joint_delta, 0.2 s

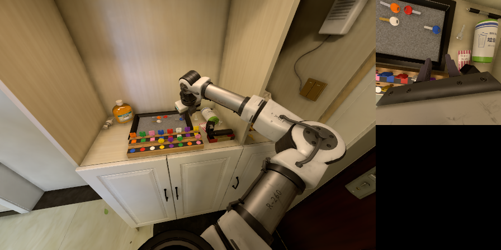R joints 71 108 -78 105 -86 77 17, 782 -126 100, 42 -2 -91, 32 -93 17, 34. Torso joints 687. Base. Head -12 38. Camera 255 -18 458, 77 -17 -61, -21 -98 0

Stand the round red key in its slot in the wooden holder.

R429510468431515538407500 B500500500 E500500
